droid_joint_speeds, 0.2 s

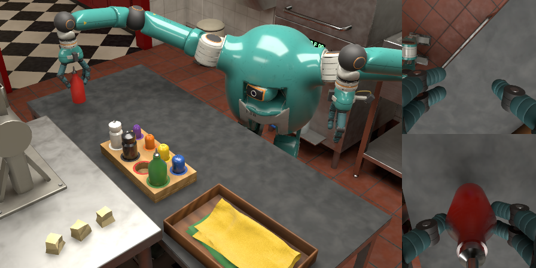R joints 119 122 -88 73 -78 100 7, 342 -686 130, 0 0 -100, -87 50 0, 44, tips 0 -30 145, 12 31 146, -12 31 146. L joints 134 90 -76 113 -64 102 65, 437 268 185, 1 0 -100, 98 17 1, 49, tips 0 34 145, 12 -33 146, -12 -33 146. Torso joints 361. Base. Camera 1552 228 902, -78 -26 -57, -33 95 0

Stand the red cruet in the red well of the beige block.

[0.02, 0.03, 0.28, 0.31, -0.02, 0.23, 0.34, 0.77, 0.000, 0.000, 0.000, 0.000, 0.000, 0.000, 0.000, 0.000, 0.000, 0.00, 0.00, 0.00, 0.00, 0.00, 0.00, 0.00, 0.61, 0.000, 0.000, 0.000, 0.000, 0.000, 0.000, 0.000, 0.000, 0.000, 0.000, 0.000, 0.000, 0.00]
